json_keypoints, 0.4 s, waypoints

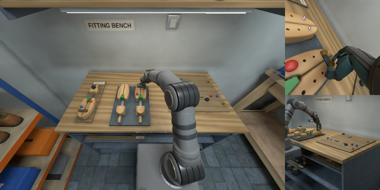R 590 154 60, -1 -2 -100, 95 33 -1, 12, tips 14 22 91, 14 57 92, 5 36 59. Base. Head 0 49. Camera 17 159 622, 65 0 -76, 0 -100 0
{"arm": {"points": [590.8, 156.5, 180.5, 574.7, 149.3, 60.7, 604.7, 159.7, 60.3], "thumb": [14.1, 22.1, 90.8], "index": [14.2, 56.5, 92.0], "middle": [5.4, 36.3, 58.6]}, "base": [0.0, 0.0, 0.000], "head": [0.001, 0.862]}

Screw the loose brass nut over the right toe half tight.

{"arm": {"points": [593.0, 155.1, 181.5, 585.0, 141.0, 61.6, 600.5, 168.7, 61.5], "thumb": [14.2, 22.6, 90.8], "index": [14.1, 56.7, 92.0], "middle": [5.4, 36.5, 61.6]}}
